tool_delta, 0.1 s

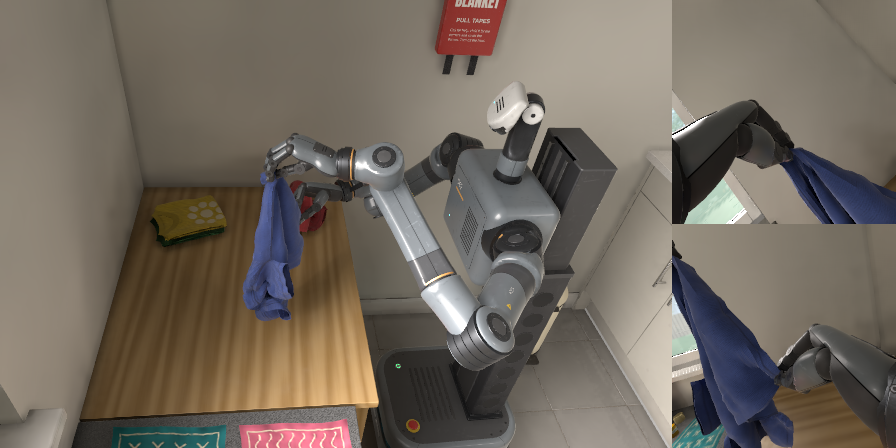R -32 833 995, -47 45 -76, -88 -34 34, 0, tips 16 39 124, 24 50 125, 6 51 126, -13 48 121. L -74 601 860, -72 69 9, 68 72 -15, 0, tips 15 -40 124, 24 -53 125, 6 -53 125, -13 -47 121. Base. Camera 1156, 5 65 76, 100 -8 0

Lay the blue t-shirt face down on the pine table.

R497520482499492491500t506536482i498481490m500486492r499501500 L496501502499498501500t507464482i498521490m500511494r500500500
